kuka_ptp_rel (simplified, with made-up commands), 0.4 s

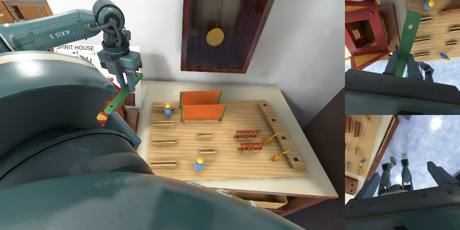R joints 126 44 -98 109 -60 98 -114, 382 -166 455, 0 0 -100, 0 -100 0, 110. L joints 96 112 -92 125 -90 94 42, 251 476 283, 1 0 -100, 48 -88 1, 23. Torso joints 461. Base. Head 49 49. Camera 81 59 627, 44 50 -75, 75 -66 0

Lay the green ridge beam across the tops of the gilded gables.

R: PTP_REL {A1 -0.01, A2 0.03, A3 -0.08, A4 0.08, A5 -0.03, A6 -0.09, A7 0.01}
L: PTP_REL {A1 -4.02, A2 7.54, A3 8.83, A4 -11.14, A5 2.58, A6 4.23, A7 -6.29}
L: GRIP(0.0)
